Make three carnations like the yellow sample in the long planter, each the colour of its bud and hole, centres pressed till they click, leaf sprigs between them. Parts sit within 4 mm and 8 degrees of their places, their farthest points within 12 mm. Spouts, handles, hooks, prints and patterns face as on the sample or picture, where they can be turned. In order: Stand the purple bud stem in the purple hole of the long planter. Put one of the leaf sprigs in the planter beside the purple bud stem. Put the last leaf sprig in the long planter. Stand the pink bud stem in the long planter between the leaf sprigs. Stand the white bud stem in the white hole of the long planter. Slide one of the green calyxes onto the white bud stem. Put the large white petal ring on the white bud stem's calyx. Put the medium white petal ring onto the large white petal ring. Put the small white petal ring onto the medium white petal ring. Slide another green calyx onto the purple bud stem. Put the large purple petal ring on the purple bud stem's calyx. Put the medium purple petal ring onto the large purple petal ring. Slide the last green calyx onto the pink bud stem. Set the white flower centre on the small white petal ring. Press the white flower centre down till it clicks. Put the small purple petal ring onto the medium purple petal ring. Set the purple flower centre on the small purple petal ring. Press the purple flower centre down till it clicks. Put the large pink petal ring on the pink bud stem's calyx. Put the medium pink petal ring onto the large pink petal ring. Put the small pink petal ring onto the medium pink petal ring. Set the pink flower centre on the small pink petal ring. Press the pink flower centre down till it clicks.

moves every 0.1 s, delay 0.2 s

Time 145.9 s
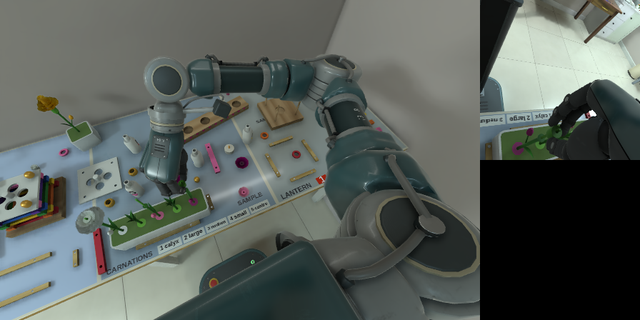C559 R462605297500600497474497403010t515534625i524561626m506557625r490541561l478540555e543569335 E474560

Rt500494500i500505500m500506500r500500501l500500501
R499498499t500490500i500510500m500511500r500500502l500500502
R499494499t500486500i500514500m500515500
R499485498t500483500i500516500m500517500r500500502l500500502e499491502
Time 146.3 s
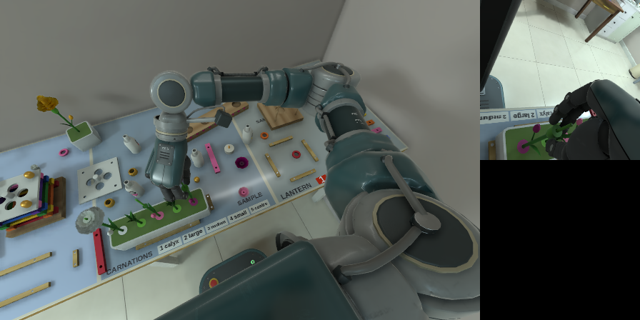C559 R462608297499600497474497403019t515530625i524565626m506562625r490541561l478540556e543570335 E474560

R500476498t500482500i500517500m500518500r500500502e497486503
R500471498t500482500i500517500m500518500r500500502e499484504
R498472500t500483499i500516500m500517500r500500502l501500501
R490474508i500509499
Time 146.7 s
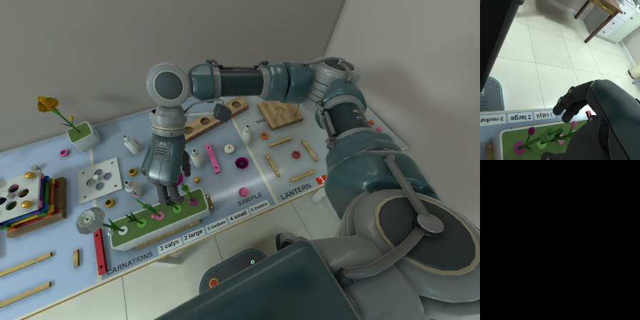C559 R462599297499600497474497403065t515508625i524588626m506586626r490541564l478540558e542566336 E474560

R482481517l501499501
R477501522r500499501
R476522523
R477533522
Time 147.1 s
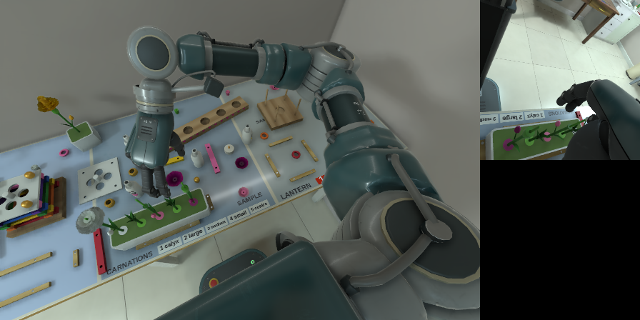C559 R457591302499600497474497403086t515497624i524597625m506597625r490541565l479540559e536562338 E474560

R478536521502500500500
R479537520e482511497
R480537519502500500500e482509497
R484540515
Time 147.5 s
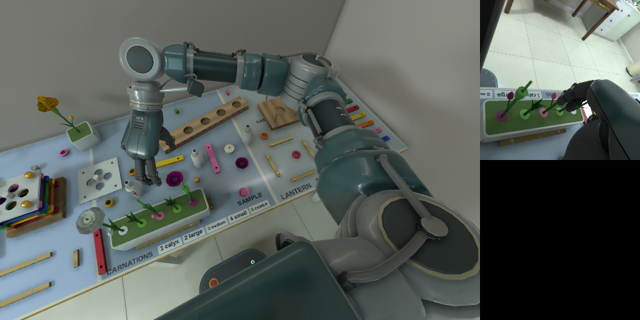C559 R448606312500600498474498403086t515496624i524597625m506597625r490540566l479539559e528568336 E474560

R489540509
R495527504
R498510500
R500502498
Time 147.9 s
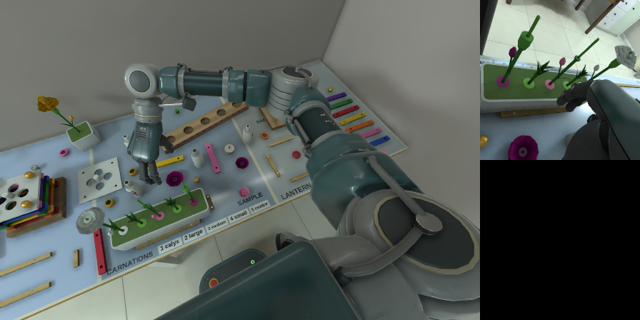C559 R442623318500600499474499403086t515496624i524597625m506597625r490540566l479539559e524574334 E474560

R500500498501500500500
hold
hold
hold
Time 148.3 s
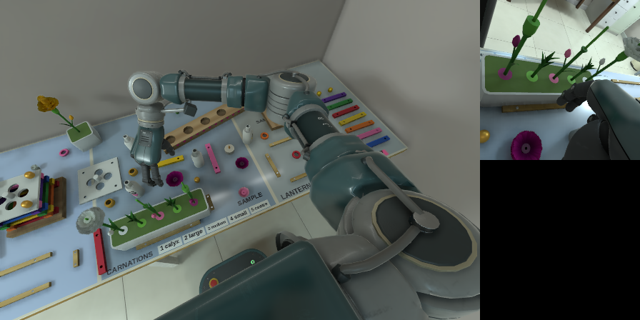C559 R442624319500600500474500403086t515496624i524597625m506597625r490540566l479539559e524575334 E474560

R500513500t500503500i499496500m500498500
R500527502t500506500i499493500m500495500
R500535501
R499535500t500505500i500494500m500495500e497513494
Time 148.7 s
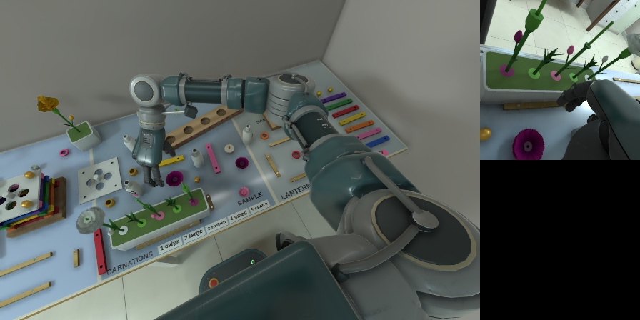C559 R442630319500600500474500403081t515499624i523594625m506595625r490540566l479539559e523577333 E474560

R500529499t500505500i500494500m500495500
R500522499t500505500i500494500m500495500
R500514498t500505500i500494500m500495500
R500507499t500505500i500494500m500495500
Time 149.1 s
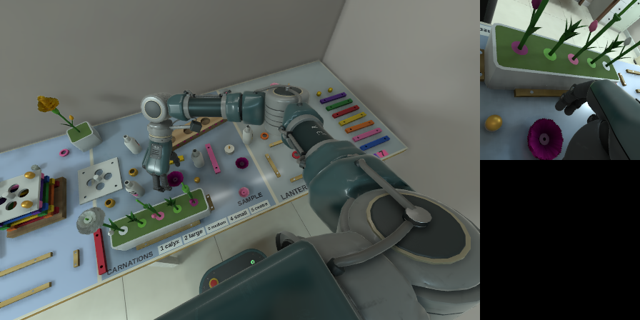C559 R442643319500600499474499403067t515505624i523586625m506589625r490540566l479539559e522583331 E474560

R499502499t500505500i500495500m500495500
Rt500505500i500495500m500495500
Rt500505500i500495500m500495500
Rt500504500m500495500
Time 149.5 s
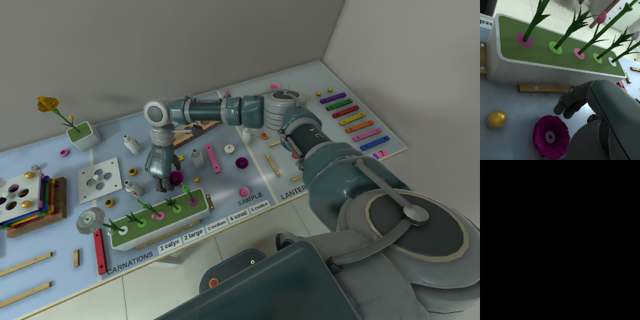C559 R442645319500600500474500403054t515511624i523579625m506582626r490540566l479539559e522584331 E474560

Rt500499500i500501500m500495500
Rm500495500
R500498499t501503500i500499500m500499500
R500489499t501509500i500496500m500499499r500501498l500500498
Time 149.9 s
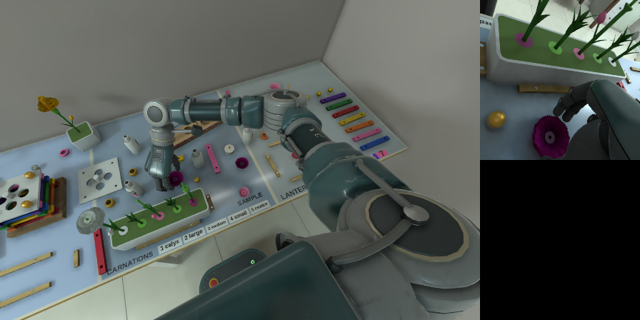C559 R442645319500600500474500403053t515510624i523579625m506578626r490540566l479539559e522584331 E474560

R500477499r500500497
R501463498501504500500m500497499l501500497
R502453496501508500500t500506500i500496500r500500497e513479510
R505449493500509500500r500500497l501501498e515477510
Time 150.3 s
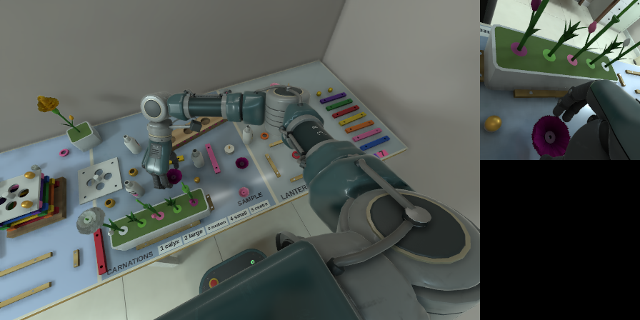C559 R442633319500600500470500404051t515513625i524578625m506579625r490540563l479539557e524580332 E474560

R507449489500509500500l500501498e516479508
R511451485500509500500e518480506
R513453482500509500500r500501498l500500498e519481505
R515454480500508500500e518481504
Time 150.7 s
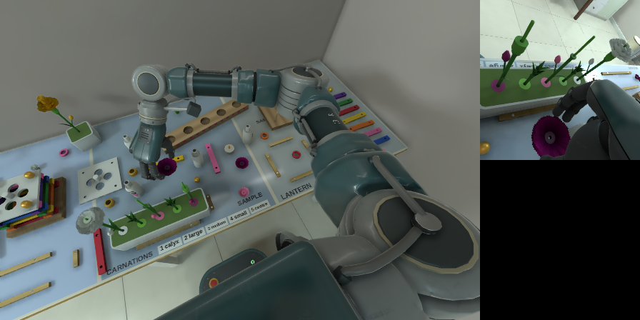C559 R446611314500600501458501409051t515512625i524578626m506578625r490540561l479540554e532570336 E474560

R515454479500507500500e517479504
R515454479500504499500
R517457477
R520465474
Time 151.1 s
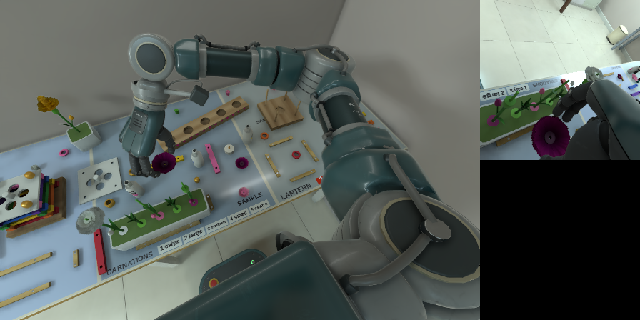C559 R453590306500600501450501413051t515512625i524578626m506578625r490541559l479540553e538561338 E474560

R522476472
R514488481
R504498493
hold
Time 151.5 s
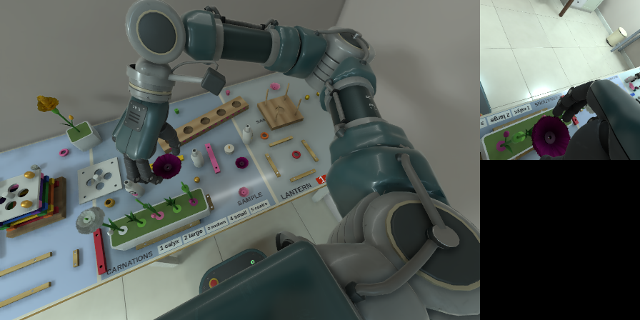C559 R460582297500600501450501413051t515512625i524578626m506578625r490541559l479540553e543556338 E474560

hold
hold
R500500498500501500500
Rt499506499r500501499
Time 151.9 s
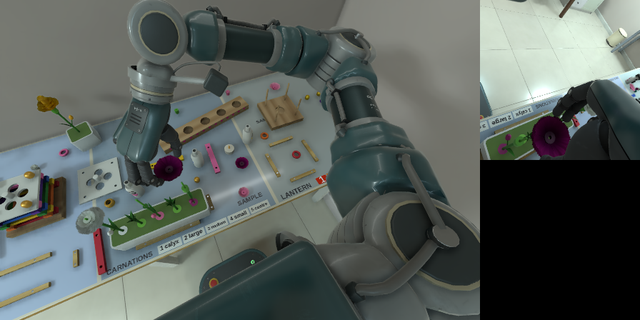C559 R460582297500600501450501413051t515512625i524578626m506578625r490541559l479540553e543556338 E474560

hold
R500503498
R504516496499500497500
R508528494497500493500
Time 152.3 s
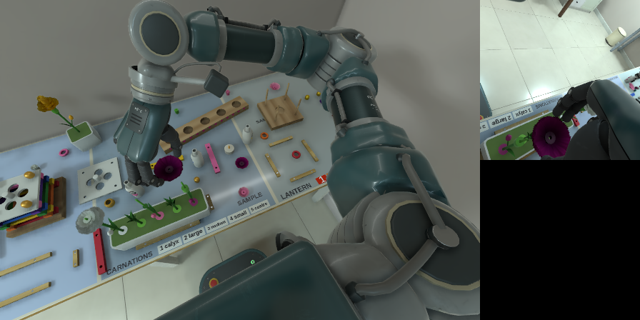C559 R460583297500600501450501414051t514512624i524577626m506579625r490542559l479540553e543557338 E474560

R506525495e504508498
R501516497e504503499
R499511498e503504499
R499510498e502506499
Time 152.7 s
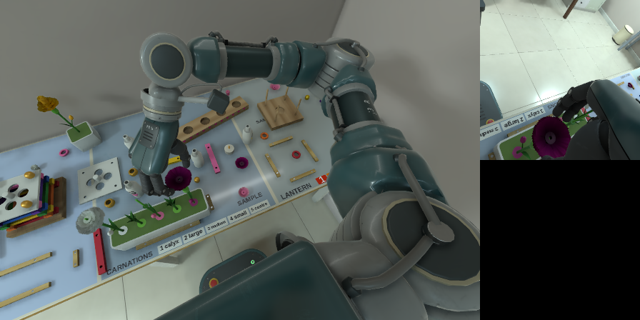C559 R462593295507600498450502414051t514512624i524577626m506579625r490542559l479540553e545560337 E474560

R499506499e502505499
Rt501507500m500498500
hold
hold
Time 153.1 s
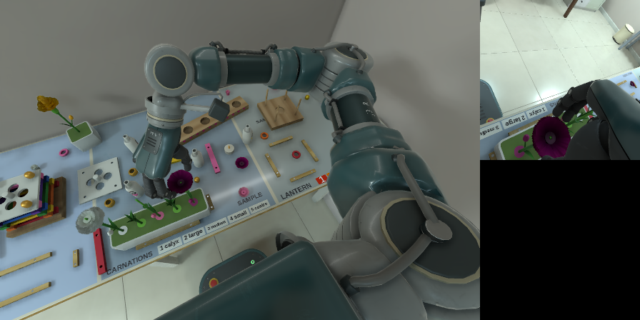C559 R462595296506600498450502414051t514512624i524577626m506579625r490542559l479540553e545562337 E474560

R500508498t501503500i500498500m500499500
R500515499t500499500i500499500
R499515499i500501500m500501500
R499510499t500498500i500502500m500502500
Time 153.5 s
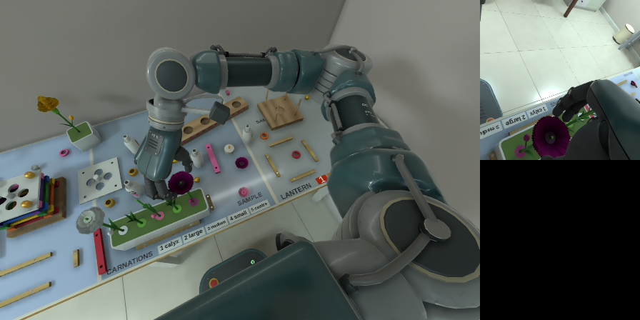C559 R462600296506600498450502414052t514511625i524578626m506579626r490542559l479540553e545564336 E474560

Rt500498500i500503500m500503500
Rt500497500i500503500m500503500
R499498498t500492500i500510500m500508500r500500502l500500502
R499495498t500491500i500512500m500511500r500498503l500500503
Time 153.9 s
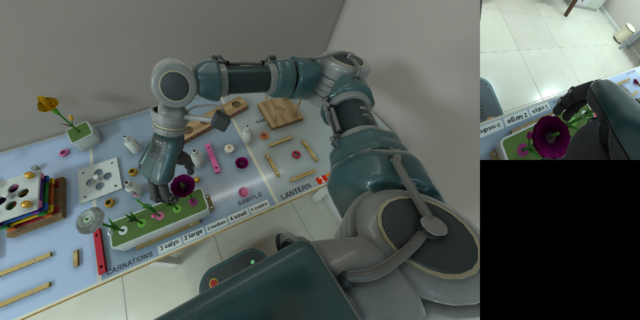C559 R462601296506600498450502414057t514509625i524580626m506582626r490542559l479540553e546565336 E474560

R500485499t501493500r500497504
R502475501t501497500r500498503l500500503
R511471511r500500502
R523476523500500501500r500500502
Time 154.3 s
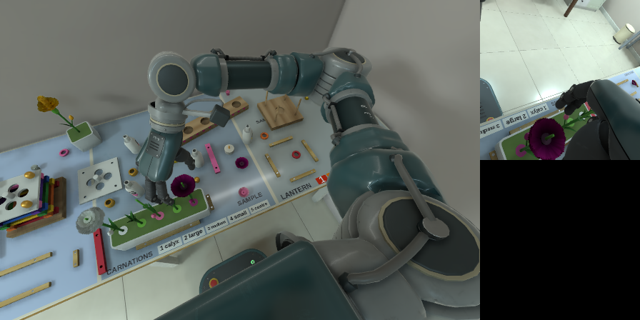C559 R463594297506600498450502413076t515501625i524592626m506592626r490539563l478540557e545562337 E474560

R531491532500500502500r500500502l500500502e540495491
R534507535501500503500r500500502e542499487
R534519535501500502500r500501501
R532524534501500502500r500501501l501499501
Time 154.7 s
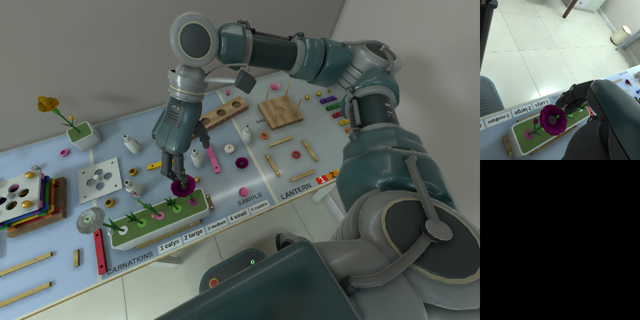C559 R475591309503600499450501414077t515501625i524592626m506593626r490539565l478540559e560560333 E474560

R531526534501500502500
R530529533
R528534529500500501500
R524538525
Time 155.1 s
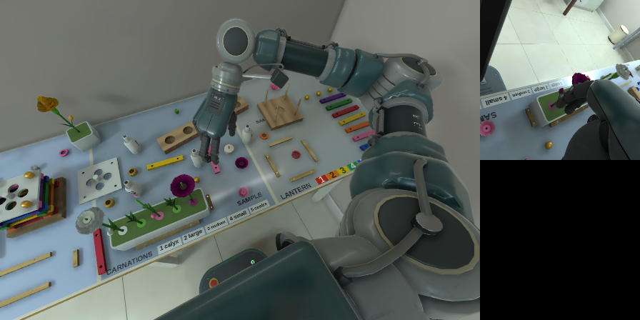C559 R489603324500600500450500414077t515501625i524592626m506593626r490540566l479539560e574563326 E474560

R517544518e508507493
R509546510
R503532503
R500513499
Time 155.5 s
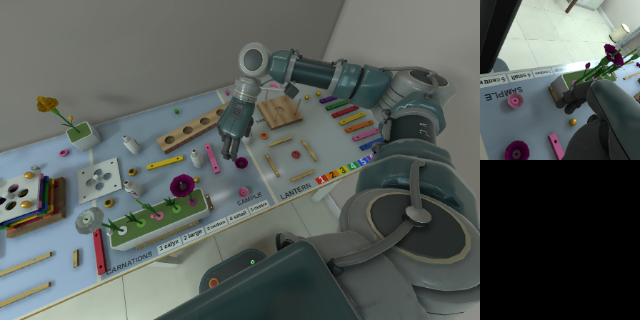C559 R497623333500600499450499414077t515501625i524592626m506593626r490540566l479539560e578567322 E474560

hold
hold
hold
hold
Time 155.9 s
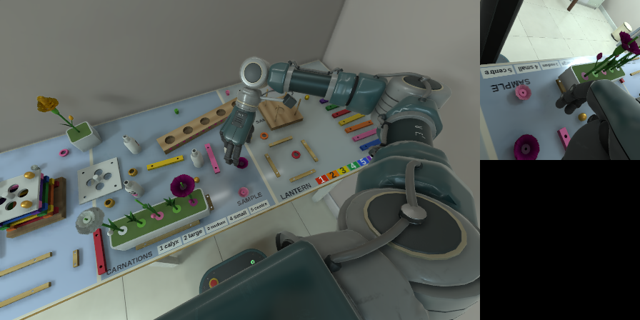C559 R497625333500600500450499414077t515501625i524592626m506593626r490540566l479539560e578568322 E474560

hold
hold
R500498499
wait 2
R499500499
hold
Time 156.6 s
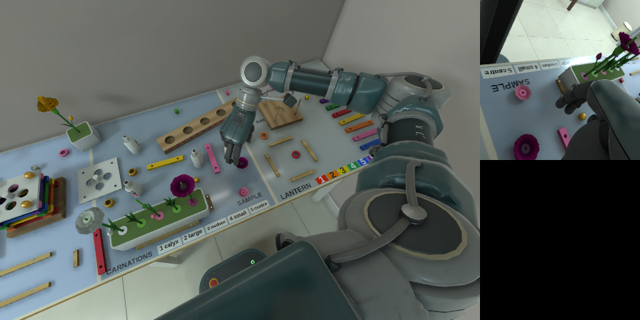C559 R497624333500600500450499414077t515501625i524592626m506593626r490540566l479539560e578568322 E474560

R500507500t500504500i500496500m500495500
R501520502
R501531502m500495500
R500536500t500503500i500496500m500495500
R500533498t500503500i500496500m500495500
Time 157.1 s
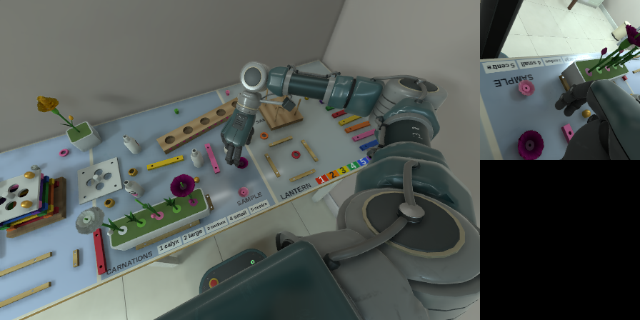C559 R498634334500600499450499414069t515504625i524589626m506587626r490540566l479539560e577571322 E474560

R500526498t500503500i500496500m500495500
R500517499t500503500i500496500m500495500
R499510499t500503500i500496500m500495500
R499504499t500504500i500496500m500495500
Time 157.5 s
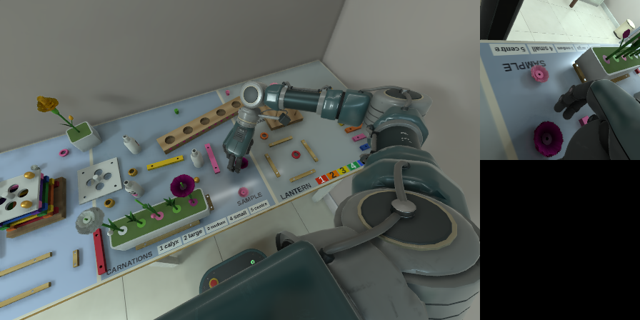C559 R498644334500600499450499414061t515507625i524584626m506582626r490540566l479539560e575576321 E474560

Rt500504500i500495500m500494500
Rt500504500i500495500m500494500
Rt500504500i500495500m500494500
Rt500504500i500494500m500494500
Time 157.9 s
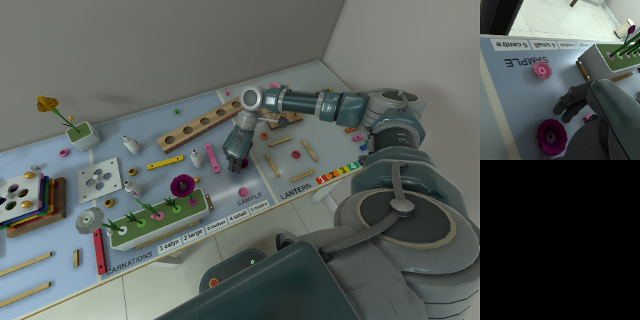C559 R498645334500600500450499414050t515512625i524578626m506575626r490540566l479539560e575576321 E474560

Rt500504500i500494500m500494500
Rt500500499i500494500m500497500
Ri500494500m500500499
Ri500493500
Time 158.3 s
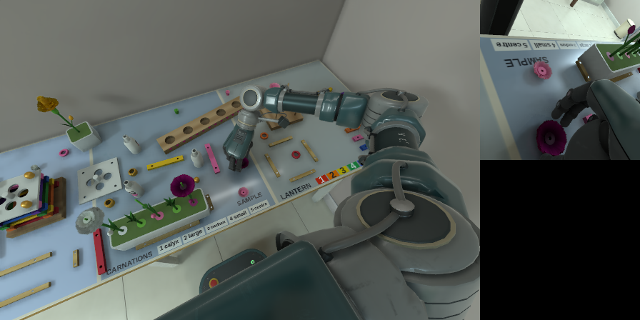C559 R498645334500600500450499414042t515514625i524572626m506570626r490540566l479539560e575576321 E474560

R500494499t500505500i500498499m500497499
R500484499t501510500i499498499m500495499r500500498l500500498
R498470498i499499499r500500497e505486502
R496456495i499497499l500500497
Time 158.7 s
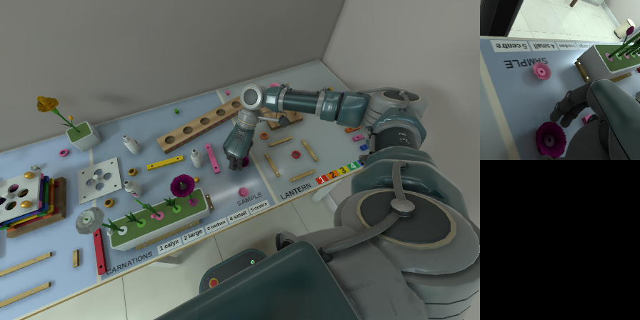C559 R498642334500600500449500414041t515513624i524570626m506569625r490540566l479539559e576575321 E474560

R492449491t500507499r500500497
R487449485r500500497l500500498
R481453480l500500498
R476457475
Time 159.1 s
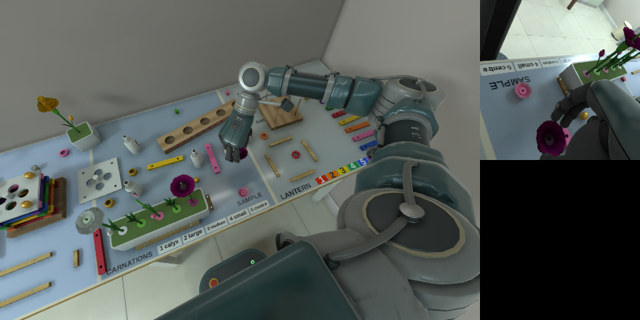C559 R494622331499600500450500414041t515514624i524570625m506569625r491540562l479539556e577568323 E474560

R473460472t500507500r499501498l500501498e486491511
R472462471500500500500e482489513
R472463471
R472463470
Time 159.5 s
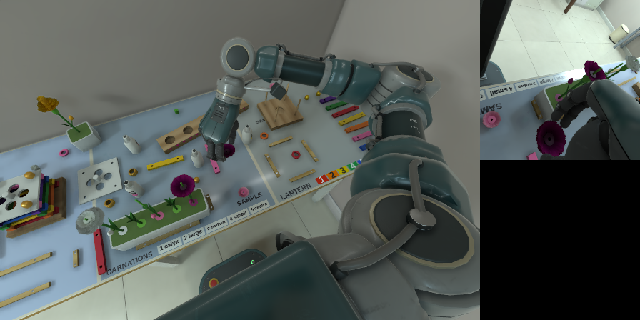C559 R483604320500600500450500414041t515514624i524570625m506569625r490541559l478540554e570564328 E474560

R471464469
R469467468
R467475466
R466486464e462491511
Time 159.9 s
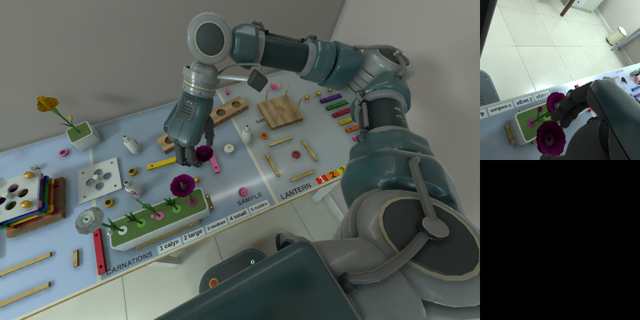C559 R471588307500600500450500414041t515514625i524570625m506569625r490541559l478540554e557560334 E474560

R473496471e471494507
R487501486e487501502
R497502496
R501502499
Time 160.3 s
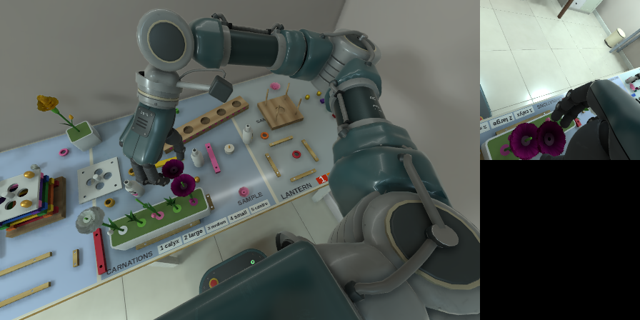C559 R460585296500600500450500414041t515514625i524570625m506569625r490541559l478540554e545558338 E474560

hold
R499500499
hold
hold
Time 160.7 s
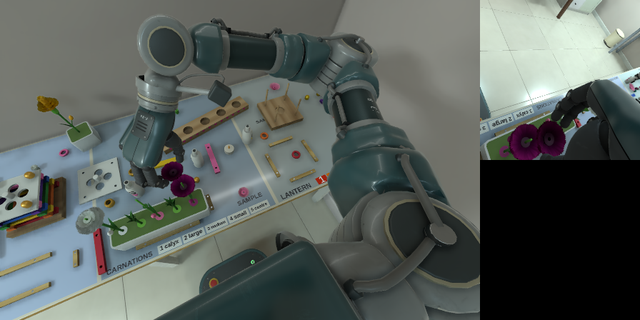C559 R460586296499600500450499414041t515514625i524570625m506569625r490541559l478540554e545558337 E474560

R504510495503500504500
R508519492504500507500
R508518493503500506500
R502513497
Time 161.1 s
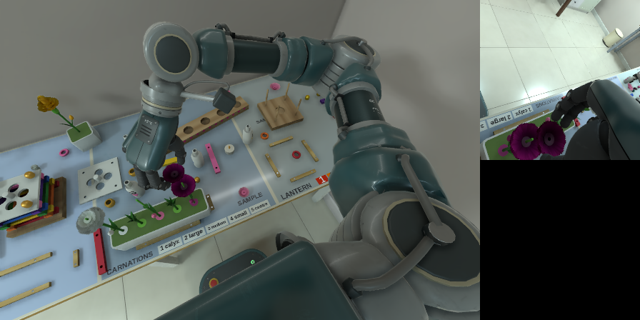C559 R462591295493600503450499414041t515514625i524570625m506569625r490541559l478540554e549561336 E474560

R498511498
R498510498
R500506498
R500502499
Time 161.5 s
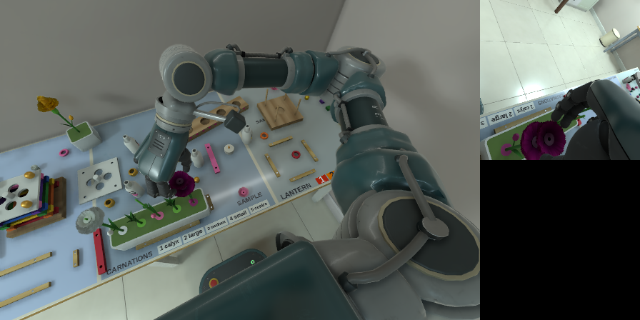C559 R462596295492600504449499414041t515514625i524570625m506569625r490541559l478540554e551564335 E474560

hold
hold
R500504498t500506499i500498500r500501500
R500507498t500502500i500499500m500499500
R500507499t500499500i500501500m500501500r500499500
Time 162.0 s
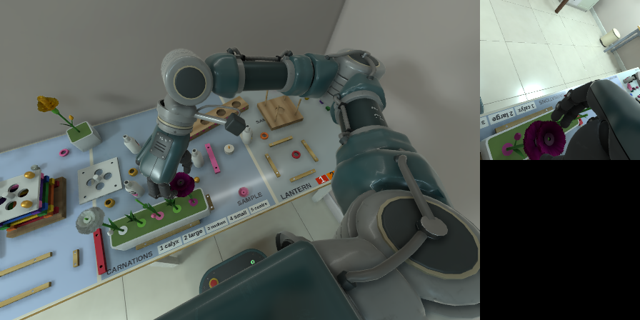C559 R462596295492600504449499414041t515514625i524570625m506569625r490541559l478540554e551564335 E474560

R499505499t500499500i500501500m500502500r500499500
Rt500498500i500502500m500502500
Rt500497500i500503500m500503500
R500498499t500495500i500508500m500507500r500500501l500500501
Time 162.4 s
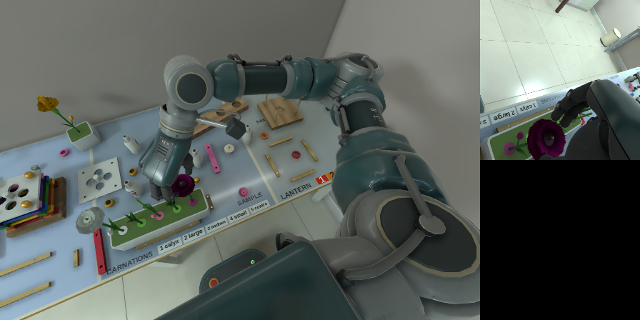C559 R462599295492600504449499414044t515512624i524571625m506571625r490540559l478540554e551566335 E474560

R500495499t500494500i500512500m500513500r500500502l501499502
R500489498t500497500l501498503
R498484500500501500500t500501500r500500502l501498503
R494480512500507499500r500500502
